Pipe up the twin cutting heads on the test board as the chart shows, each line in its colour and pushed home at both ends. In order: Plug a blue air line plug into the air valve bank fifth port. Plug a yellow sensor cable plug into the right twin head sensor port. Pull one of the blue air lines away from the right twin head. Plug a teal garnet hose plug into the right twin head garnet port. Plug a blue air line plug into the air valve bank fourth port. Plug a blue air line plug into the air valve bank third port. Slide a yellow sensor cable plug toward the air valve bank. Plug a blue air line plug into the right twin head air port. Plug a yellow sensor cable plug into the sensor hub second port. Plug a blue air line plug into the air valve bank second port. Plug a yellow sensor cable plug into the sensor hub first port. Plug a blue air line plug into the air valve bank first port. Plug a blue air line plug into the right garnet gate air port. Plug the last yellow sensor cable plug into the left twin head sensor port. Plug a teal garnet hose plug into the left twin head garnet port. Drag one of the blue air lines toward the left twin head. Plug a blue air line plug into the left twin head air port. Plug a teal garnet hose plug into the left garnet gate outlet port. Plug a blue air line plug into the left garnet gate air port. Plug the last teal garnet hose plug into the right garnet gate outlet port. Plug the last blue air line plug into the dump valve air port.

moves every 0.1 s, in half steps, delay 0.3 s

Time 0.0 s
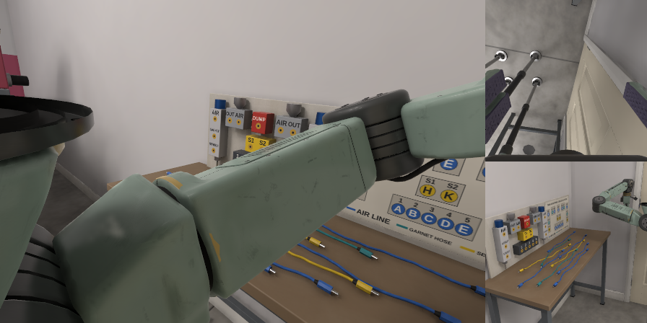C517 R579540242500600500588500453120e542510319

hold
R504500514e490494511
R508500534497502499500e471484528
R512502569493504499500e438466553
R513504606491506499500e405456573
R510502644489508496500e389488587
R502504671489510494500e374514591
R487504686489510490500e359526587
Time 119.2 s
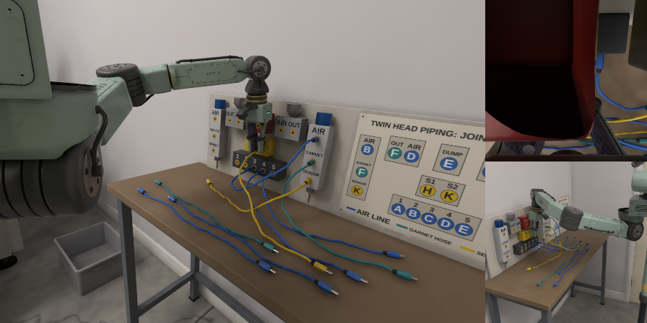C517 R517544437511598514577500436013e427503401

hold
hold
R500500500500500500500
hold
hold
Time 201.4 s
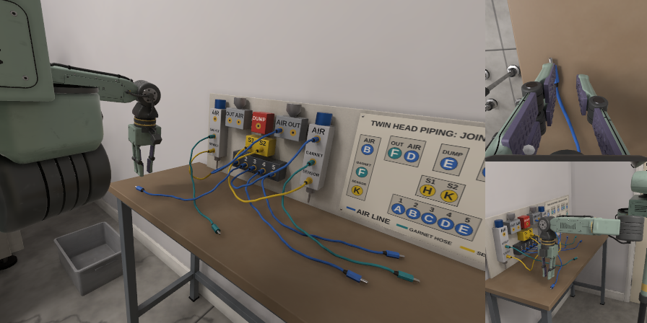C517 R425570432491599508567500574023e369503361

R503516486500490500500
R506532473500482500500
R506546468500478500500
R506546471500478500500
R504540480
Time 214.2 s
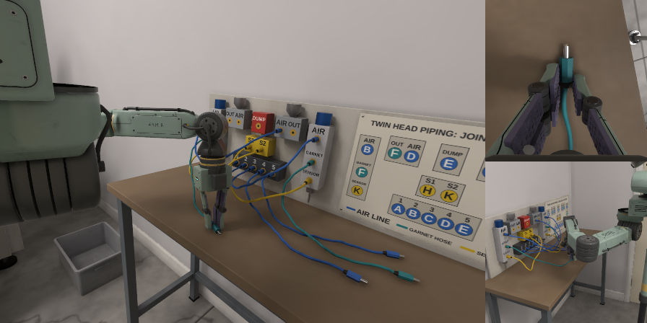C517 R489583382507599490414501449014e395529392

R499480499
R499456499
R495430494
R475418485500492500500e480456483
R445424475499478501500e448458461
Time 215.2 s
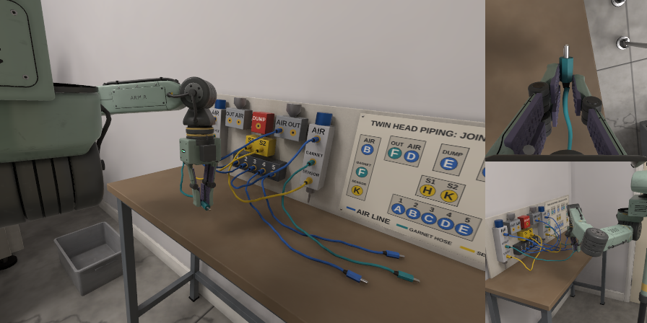C517 R480563378508599491422501437013e386519385

R446422554499438501500e471448448
R458428557499440501500
R466430566501438501500
R478434571501438501500e507444480
R486438577501438501500e518436487
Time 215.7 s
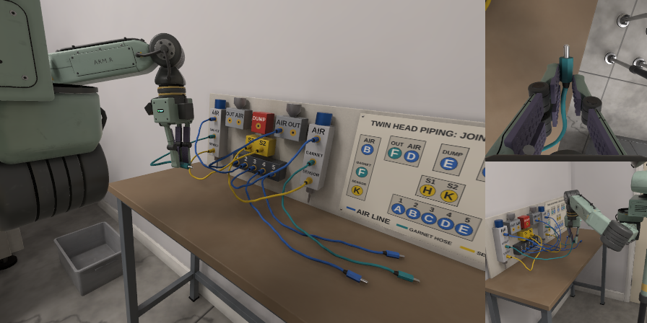C517 R463540390512599495466500406013e372506368

R497444583500438500500e528438499
R510450588503440500500e538462524
R520454596503440500500e550480546
R529462598503442500500e559496562
R535466598503442500500e568498566
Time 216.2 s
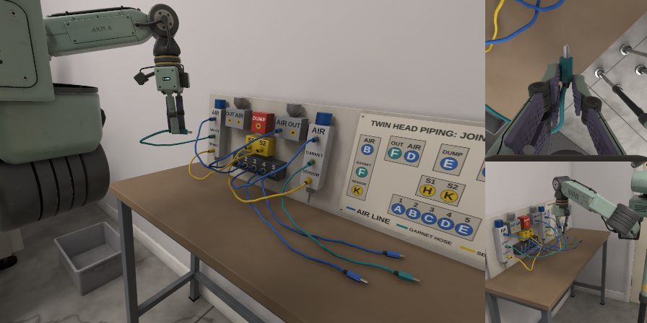C517 R459524409512599501520499402013e378492367

R541468601503444500500e578498565
R547476603503450500500
R559488606503456500500
R559514592503470500500
R553544570503484500500e559512538
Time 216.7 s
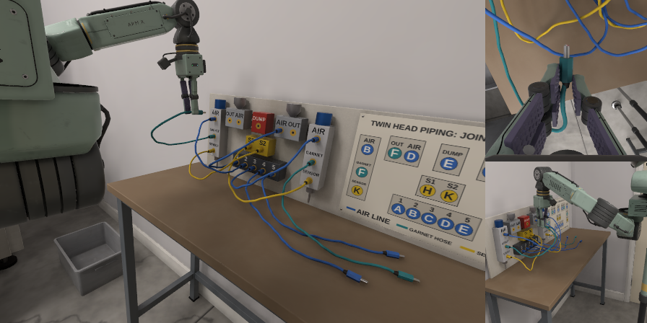C517 R467514434510599507565499424013e397491383

R535560544e526524525
R517552522e505524514
R508536509e498516507
hold
hold
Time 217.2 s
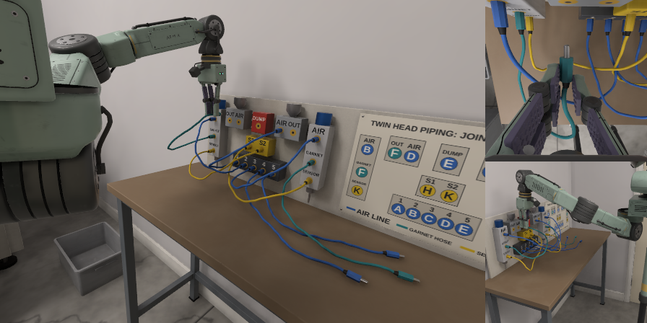C517 R479521453508599510578500438013e409493392

hold
R509502510
R519502521
R523502525499498501500
R523502525
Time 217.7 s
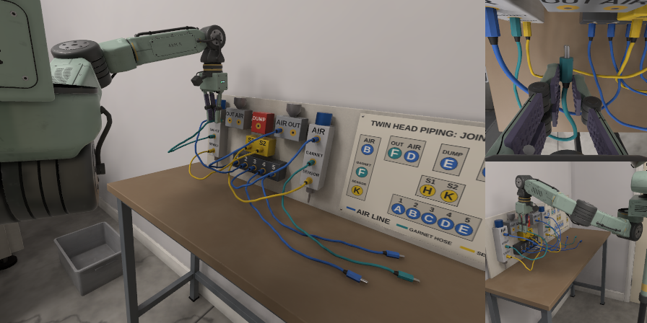C517 R479524453508599510578500437013e410494392

R519502521
R515500516
R511500512
R508500509
hold
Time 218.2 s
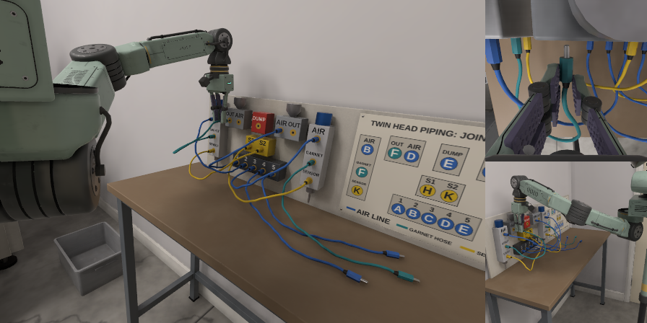C517 R484525459508599509578500438013e417495395

hold
hold
R507502507501500499500
R511502512
R512502513501500499500
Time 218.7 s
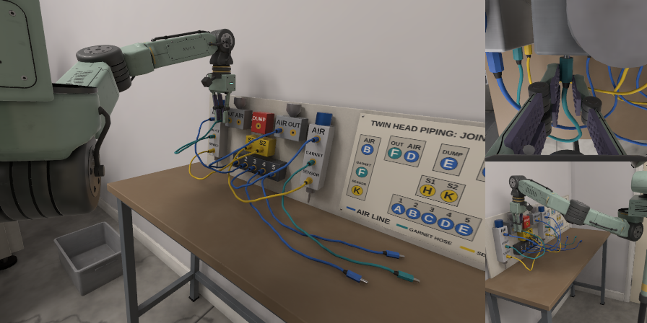C517 R485525460507599510579500438013e419495396

R513502515503500497500
R513502515
R512502513
R511502512
hold
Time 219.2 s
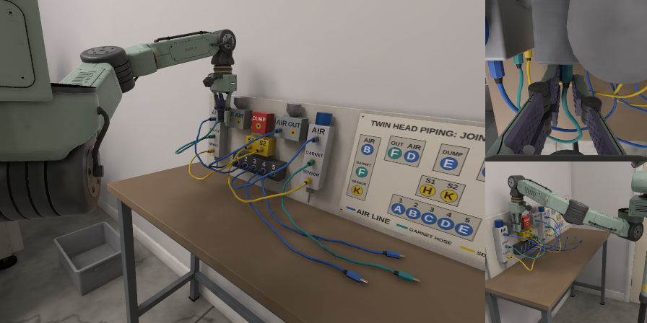C517 R487525462508599509579500439013e422495397

hold
hold
R504502504e490494495
R499502499504500499500e487490495
R497500497
R499500496500500500500
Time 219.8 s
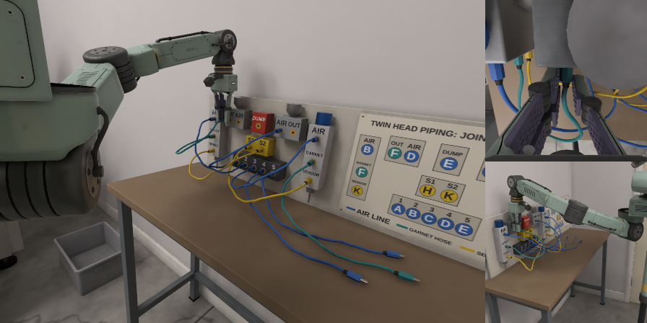C517 R487525462507599509579500438013e423495397

hold
hold
R500500500500500500500
hold
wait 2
R499500499500500500510
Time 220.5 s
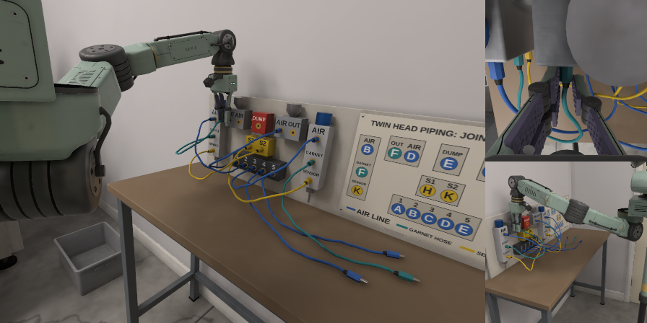C517 R487525462508599511579500439013e421494396

hold
hold
hold
R500498500
R496488496
R491476487499502501500
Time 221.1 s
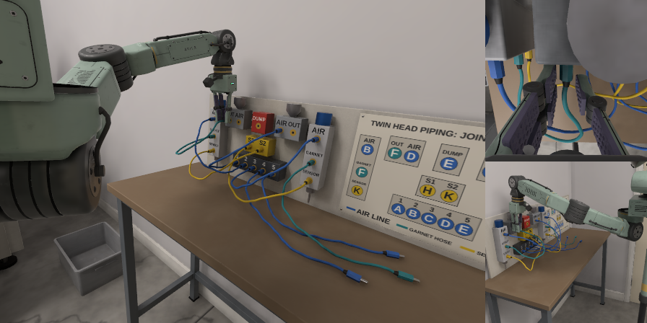C517 R487525462508599511579500439024e421494396

R476466468
R461460449
R469454433e450472469
R494450422e463466469
R534464410499502499500e485472478
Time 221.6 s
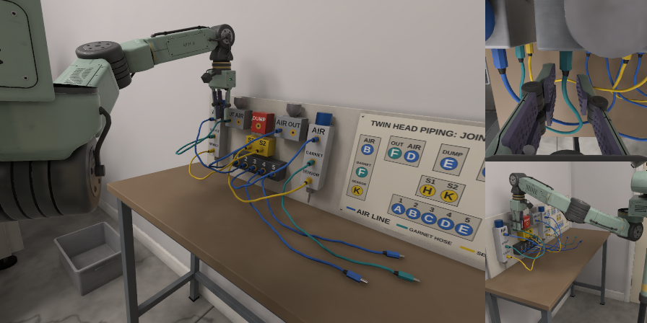C517 R485521459507599510579500438024e419492395

R564480401499506499500e505478490
R581494399499516501500e520484498
R587496399499526501500e529488506
R586498398497534500500e535494509
R583498401497538500500e539496510
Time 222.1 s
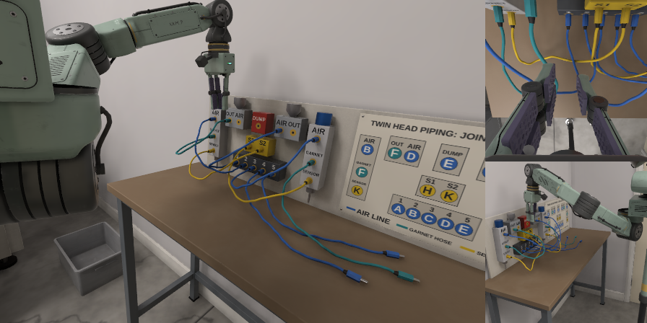C517 R487511438508599511578500437024e411486388

R583502401499544499500e545498513
R582504403499546499500e550500517
R580508406499548499500e556504517
R578512407499550501500e561506517
R577520409499550501500e566510516
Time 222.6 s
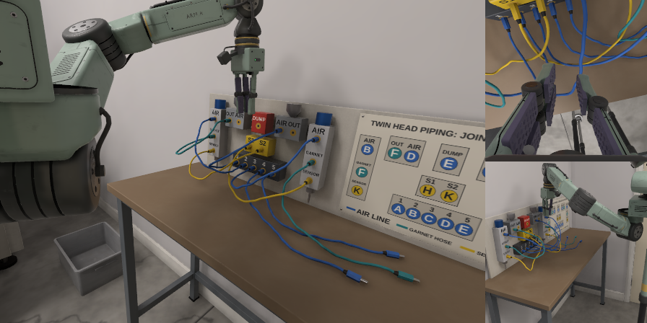C517 R510511411511599507552501415024e422484391

R577526409499552499500e569512516
R572536413499552499500e567518515
R571542414499552499500e572522513
R568552417500550500500e576528512
R568560420499550499500e577532511
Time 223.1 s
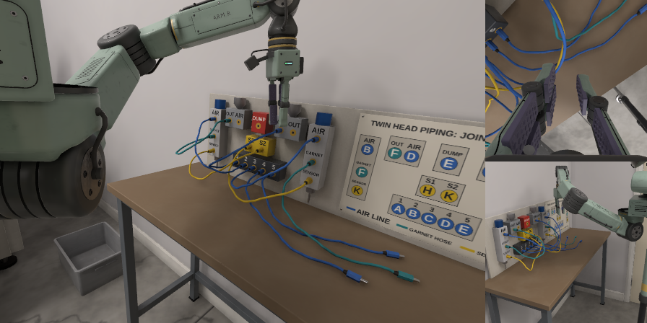C517 R528515389512599502515500401024e436485394

R561572428499548499500e570538509
R557582432499546499500e569544508
R554592435500544500500e568548506
R551598437500540500500e568550503
R550600441499536499500e562552500
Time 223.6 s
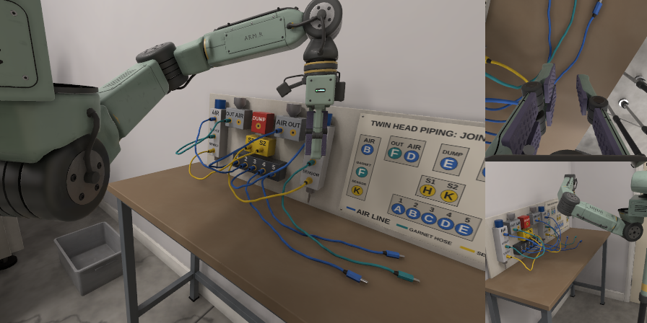C517 R546531367511599496467500406024e459494397

R547602444499532499500e560554497
R539600451500522497500e553550495
R530590462e540544496
R518570478e523532498
R507550493e507522502
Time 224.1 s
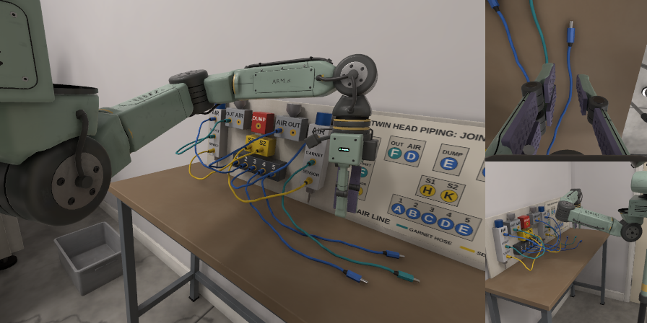C517 R559556351509599492438499422024e475507397

R501528501500500500500
hold
hold
hold
R500516500500498500500
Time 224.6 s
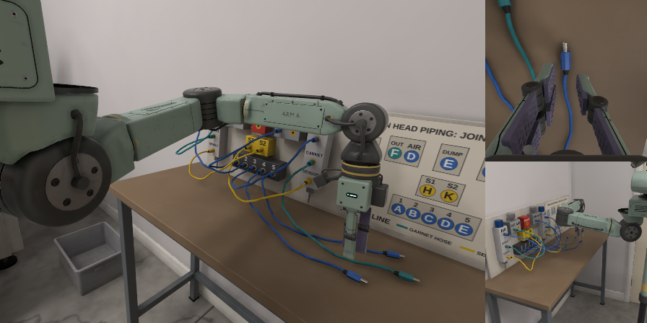C517 R563570347509599492436500423024e478512397

R499534501500496500500
R497546500500494500500
R499546501
R500540500e500516503
R500530500e497508503
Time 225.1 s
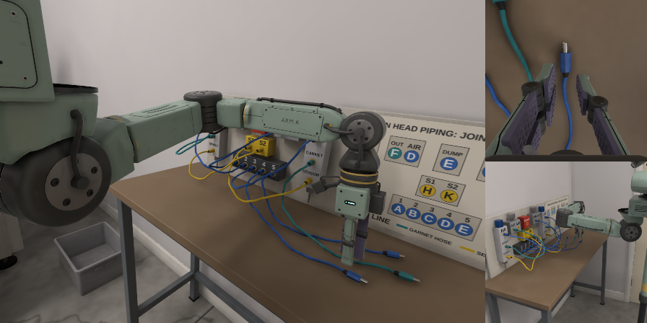C517 R562574347509599493438500422024e478514397

R500520500
R500512500
hold
hold
R500504500499500499476
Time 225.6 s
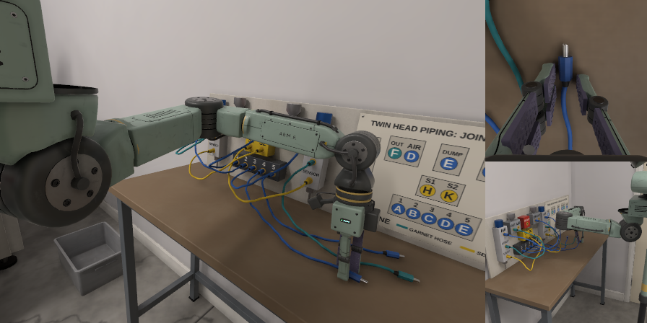C517 R562583347509599493439500421023e479518398

hold
hold
hold
hold
hold
hold
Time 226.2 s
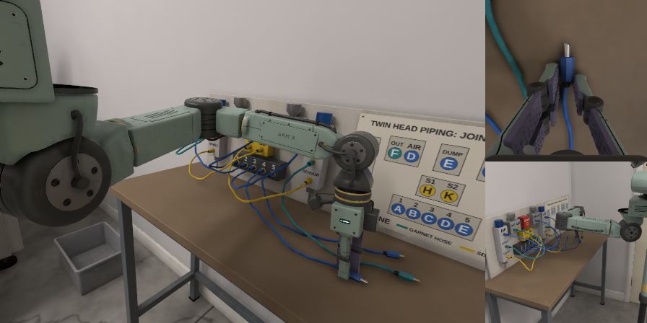C517 R562583348510599493439501421014e478518398

hold
R499494499
R499480499
R494456500
R487430501e490464498
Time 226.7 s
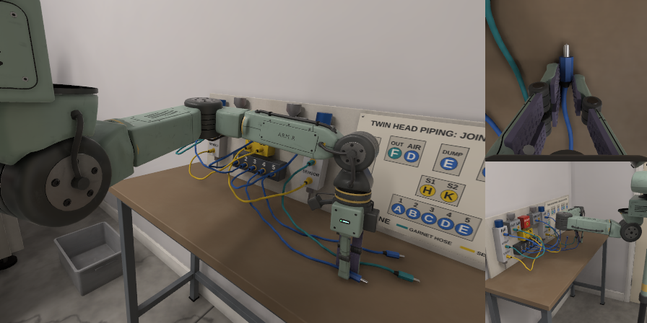C517 R562583347510599493439500421013e478518398

R462416502500496500500e469454504
R428418504501490501500e437452514
R399430508500482500500e409456518
R387442516499476501500e394466518
R385446529497470503500e382468513
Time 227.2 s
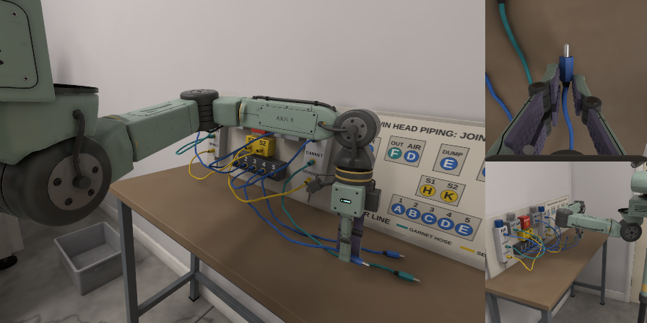C517 R557568347511599493440501420013e471510399

R390448540498466504500
R394448550500462503500
R398448557500460503500
R402448565500456503500e375484481
R405448568500454503500e375484473
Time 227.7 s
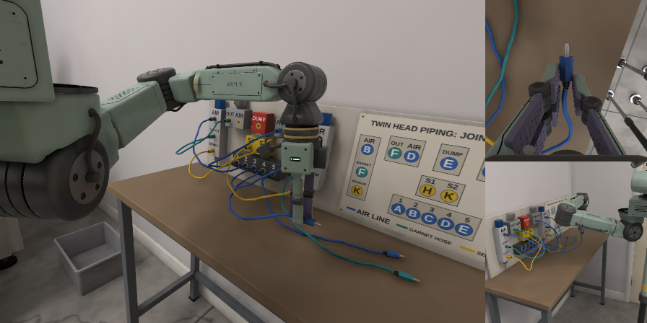C517 R532554353512599495458500409013e447503402

R409448569499454501500e384486465
R412450572499454501500e393492460
R411450578500452503500e400492456
R417450578501454501500e416492455
R421448583501454501500e426490454
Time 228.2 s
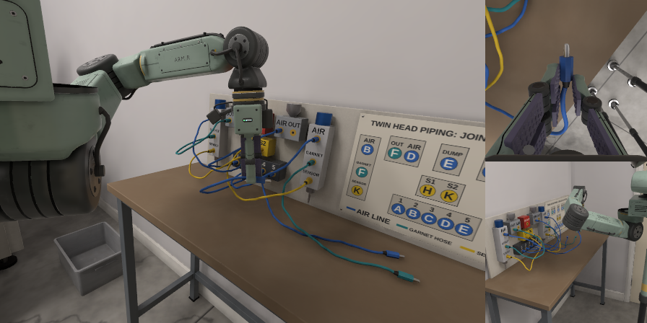C517 R508541368513599499495500400013e416500397

R425450587500452500500e437488455
R432452594499454501500e454484461
R440450603501456501500
R454454610501458501500
R472458615501460501500
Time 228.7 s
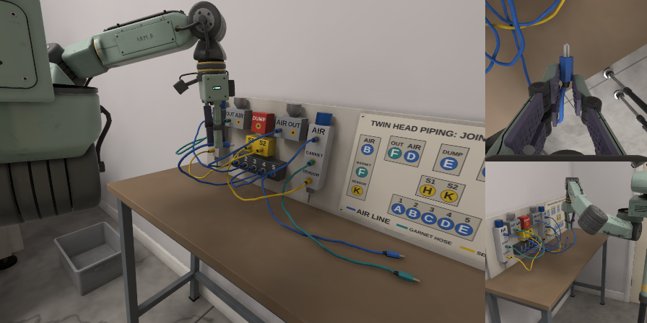C517 R487528389512599504535499406013e394498385

R489462621501462501500e534468507
R503466625501466501500e550466517
R521476627503470500500e567474529
R541490622503476500500e582484539
R550514603504486502500e576498539
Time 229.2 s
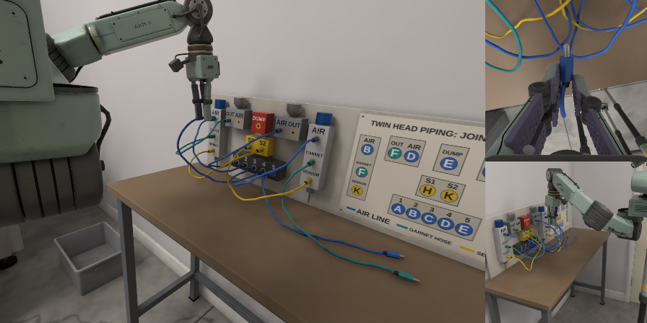C517 R477516419509599507568499427013e396491383

R547544576e556516535
R535560547e527526524
R520554525
R509534510
R504516504
